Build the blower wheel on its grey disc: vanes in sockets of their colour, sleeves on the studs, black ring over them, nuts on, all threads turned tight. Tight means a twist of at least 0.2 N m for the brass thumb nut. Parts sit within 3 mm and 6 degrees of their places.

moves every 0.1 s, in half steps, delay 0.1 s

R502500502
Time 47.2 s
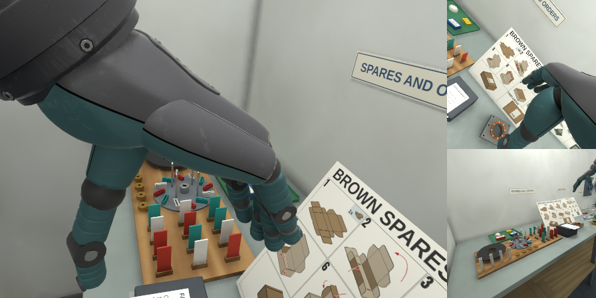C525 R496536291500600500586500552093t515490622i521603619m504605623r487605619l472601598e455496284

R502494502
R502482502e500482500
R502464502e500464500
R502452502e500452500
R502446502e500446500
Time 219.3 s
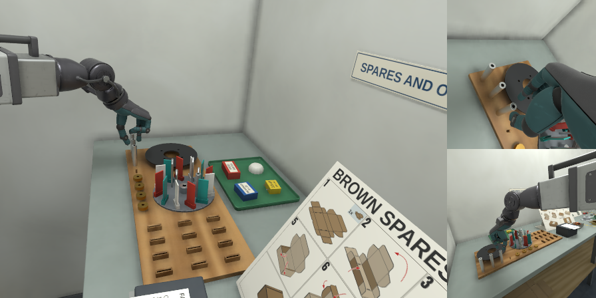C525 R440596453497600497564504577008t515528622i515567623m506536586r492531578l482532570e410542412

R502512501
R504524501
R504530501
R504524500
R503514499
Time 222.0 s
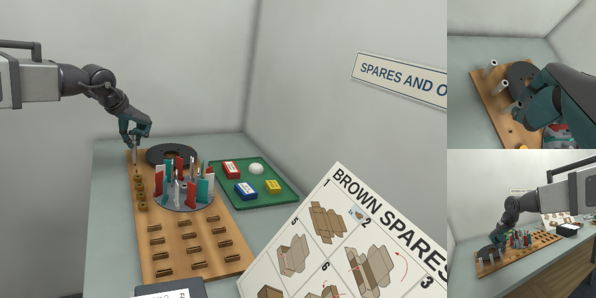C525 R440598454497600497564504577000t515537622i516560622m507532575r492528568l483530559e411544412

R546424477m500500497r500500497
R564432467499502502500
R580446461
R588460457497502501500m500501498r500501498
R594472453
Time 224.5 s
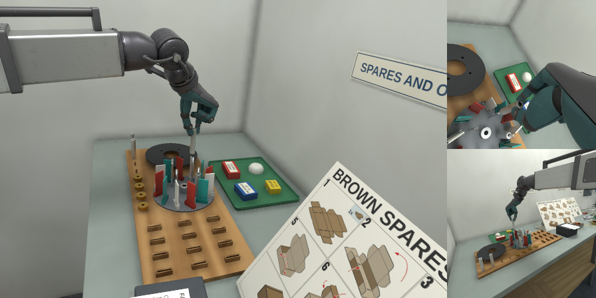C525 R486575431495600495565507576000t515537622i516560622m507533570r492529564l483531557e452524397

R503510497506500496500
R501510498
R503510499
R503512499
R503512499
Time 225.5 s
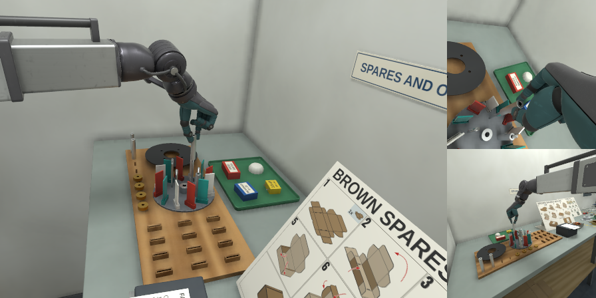C525 R486580431498600498565503576000t515537622i516560622m507533570r492529564l483531557e451529395

hold
R503512499
R503528499
R501542498
R500550500
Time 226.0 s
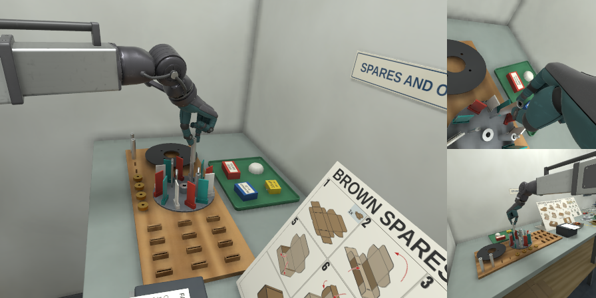C525 R486583431498600498565503576000t515537622i516560622m507533570r492529564l483531557e451531395

R502554501
R502552501
R501546498
R501538498
R503530499
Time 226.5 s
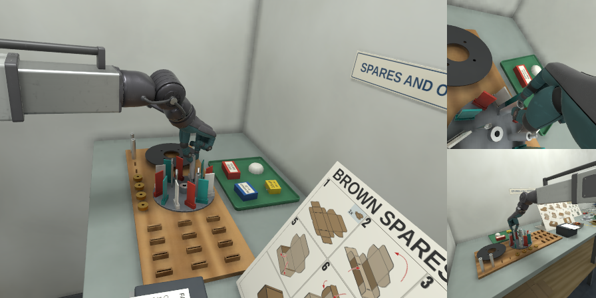C525 R486596431497600498565503576000t515537622i516560622m507533570r492529564l483531557e451542396

R502522501
R500512500
hold
hold
hold
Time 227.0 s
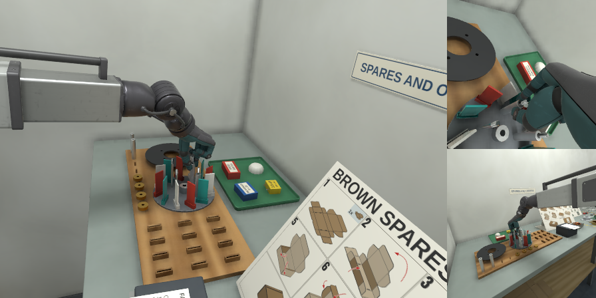C525 R486600431498600498565503576000t515537622i516560622m507533570r492529564l483531557e451546396

Rt502507498i501493499
Rt500501500i500501500r500500499
Rt500499500r500500499
Rr499500500
Rt500499500i500501500r499500500
Rt500499500i500501500r500500499
Rt500498500i500502500r500500499
hold
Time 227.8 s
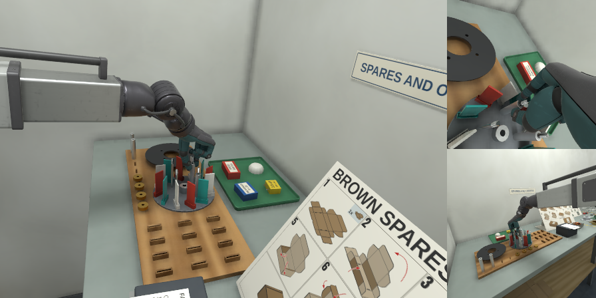C525 R486600431498600498565503576000t514535622i516562622m507533570r492529565l483531557e451546396

Rt501498500i500502500m500500503r500500502l500500502
Rt500495500i499504501m500502505r500501505
Rt500495500m500502508r500501505l500500508
Rt500496500m499502511l500499508
Rm500501507r499501504l500500506
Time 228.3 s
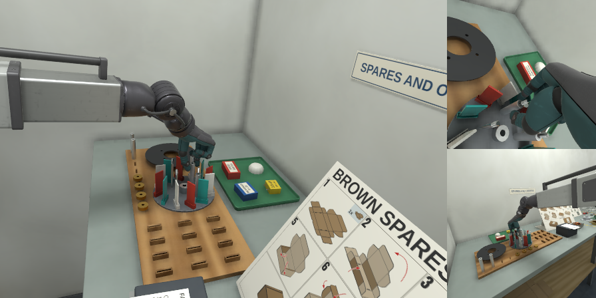C525 R486601431498600498565503576004t515531622i516566623m507534574r492529568l483531559e451546396

Ri500499500l500500505
Rm500501503r499501503l500501502
R503490499m499501505r500501503l500501502
R500472500r500501503l501501502
R486460509i500501500m500501502r500501503l501501502
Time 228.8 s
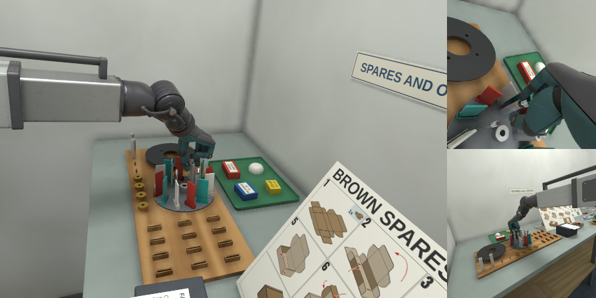C525 R486600431498600498565503576008t515528622i515566623m506536584r491531575l482531567e451546396

R459460527500502500500l500501502
R436470542500504500500l500501502
R421486553500504500500l500501502
R414496559499504502500
R412500560499504502500
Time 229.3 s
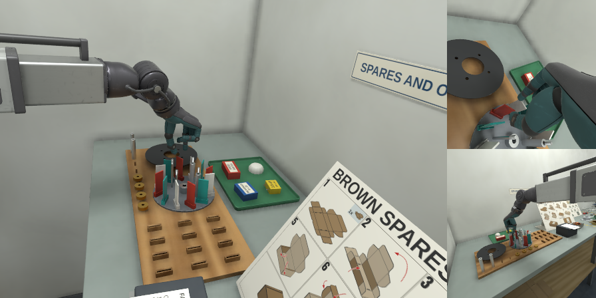C525 R476592437498600498566503575008t515528622i515567623m506536586r492532578l482532570e439539402

R412502560499506502500
R413504558
R413504556500504500500
R419506554500504500500
R430508547
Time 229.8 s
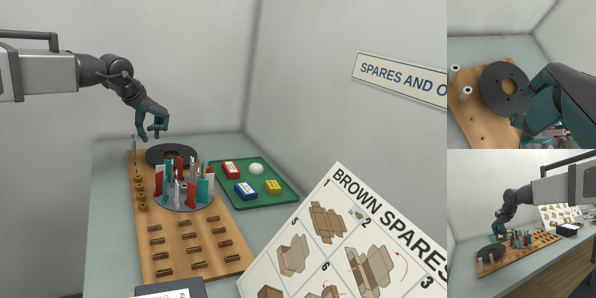C525 R451592454498600497570504571008t515528622i515567623m506537586r491532578l482532570e418539415

R442508539501502503500
R457510528501502503500
R471516519
R486514509
hold
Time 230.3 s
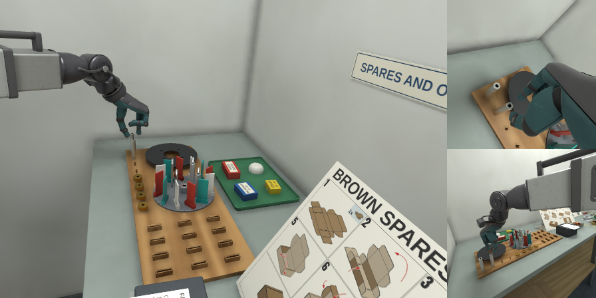C525 R436595463497600497571504570008t515528622i515567623m506537586r491532578l482532570e406541423

R502500501500500500500
hold
hold
R504514501
R506526502
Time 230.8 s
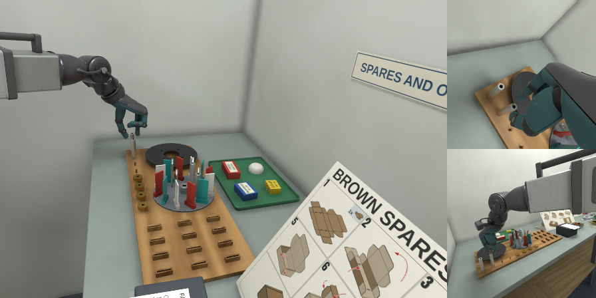C525 R435596464497600497572504570008t515528622i515567623m506537586r491532578l482532570e406542423

R504530501
R503524499
R503514499
hold
hold
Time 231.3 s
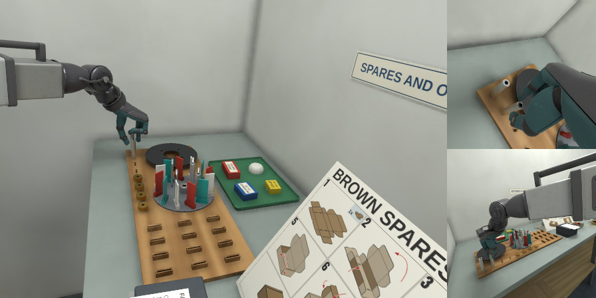C525 R436602465497600497571504570008t515528622i515567623m506537586r491532578l482532570e406547424

Rt500502500i500497500
Rt501505500i501494499
hold
Rt500505500
Rt500504500i500502500
Rt499504500
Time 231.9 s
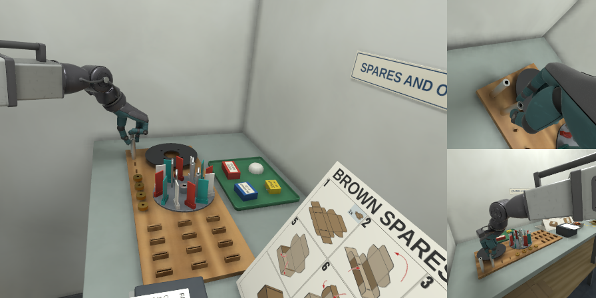C525 R436602465497600497572504570001t515533622i516561622m506537586r491532578l482532570e406547424

Rt500504500i499503501
Rt500505500i499503501
Rt500505500i499501500
Rt500505500i500497500
Rt500503500
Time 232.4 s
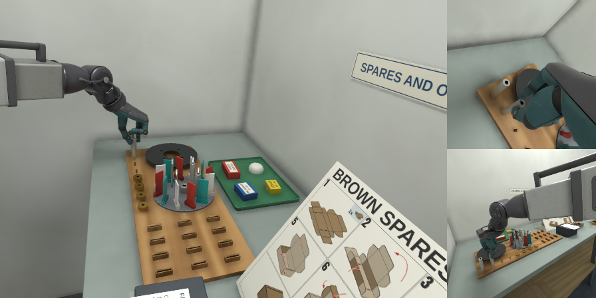C525 R436602465497600497572504570000t515538622i515566623m506537587r491532578l482532570e406547424

Rt500503498i500501500
Rt501509496i501496499m500498498r500499498l501500499
Rt501513494i501490498m500498496r500499496l501499496
Rt501513494i502488497m500498496l502499496
Rt501512495m500498496r500499496l502499496
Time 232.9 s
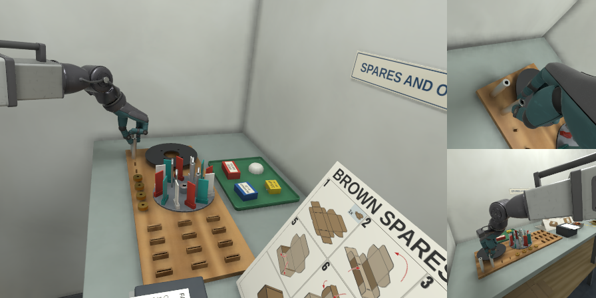C525 R436602465497600497572504570000t516541622i515565622m506536586r492531577l482532569e406547424

Rm500498496r500499496l502500496
Rm500498496r500499496l501499496
Rm500498496r500499496l501499496
R503496499m500499496r500499496l500499496
R503480499m501499496r500499496
